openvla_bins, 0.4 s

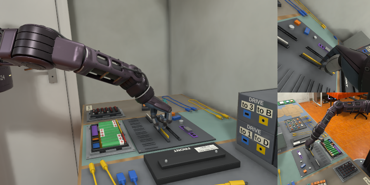R 76 116 676, 5 98 21, 99 -8 12, 0, tips 13 31 105, 14 47 106, 6 36 62, -8 34 55, -18 33 50. Base. Camera 290, -5 -97 -22

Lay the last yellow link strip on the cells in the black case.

128 130 129 129 128 128 0 128 132 126 128 124 126 128 128 127 128 128 127 128 128 128 128 128 128
